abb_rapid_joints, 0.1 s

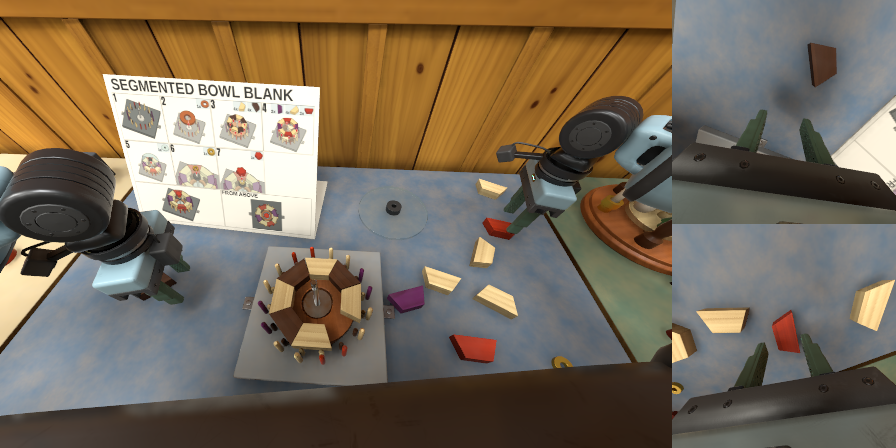R joints 112 68 -84 101 86 -88 145, 500 -404 58, 1 0 -100, 93 -36 1, 47. L joints 129 61 -102 132 90 -84 -13, 392 249 76, 0 -1 -100, 99 11 0, 47. Torso joints 354. Base. Head -4 53. Camera 206 -5 457, 60 -4 -80, -7 -100 0
T_ROB_R: MoveAbsJ [112.5,67.8,-84.5,101.3,86.4,-88.0,144.8], vmax, fine, tool0;
T_ROB_R: g_MoveTo 47.0;
T_ROB_L: MoveAbsJ [129.1,60.8,-101.8,131.5,90.0,-83.6,-13.1], vmax, fine, tool0;
T_ROB_L: g_MoveTo 47.0;
Set_torso [354.1];
Set_base [0.0,0.0,0.0];
Set_head [-4.0,52.7];

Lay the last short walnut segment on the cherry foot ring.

T_ROB_R: MoveAbsJ [112.4,67.7,-84.6,101.2,86.4,-88.0,144.7], vmax, fine, tool0;
T_ROB_L: MoveAbsJ [127.5,67.0,-102.0,126.8,88.0,-83.8,-7.6], vmax, fine, tool0;
Set_head [-3.9,52.6];
